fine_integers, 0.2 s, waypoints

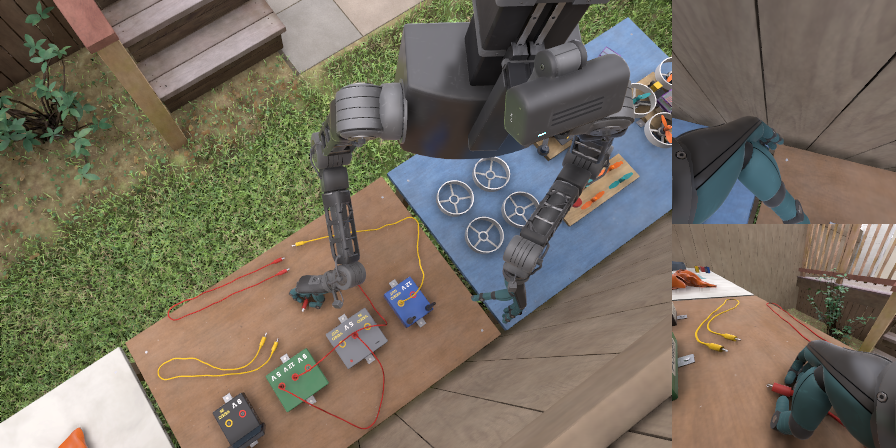R 350 -410 -3, 42 -17 -89, -36 -93 0, 10, tips 17 29 106, 17 65 108, 7 44 74, -10 40 66. L 396 107 174, 25 -57 -78, -44 -78 44, 96, tips 15 12 123, 21 -106 124, 4 -106 125, -13 -107 122. Base. Camera 545 -295 1530, -28 -1 -96, 2 100 -2
35047,-41013,-268,29233,-5416,6942,1029,1744,2907,10593,1747,6508,10766,666,4363,7366,-996,3998,6577,39598,10662,17353,24902,-4865,5047,9600,1504,1197,12309,2111,-10565,12424,396,-10619,12530,-1256,-10691,12154,0,0,0

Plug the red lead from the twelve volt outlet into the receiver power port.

35067,-41070,-706,29240,-5411,6946,1040,1742,2849,10634,1686,6538,10778,664,4359,7322,-1022,4016,6501,39593,10649,17354,24899,-4864,5046,9600,1502,1195,12310,2112,-10562,12425,396,-10616,12531,-1258,-10692,12153,1,-1,0
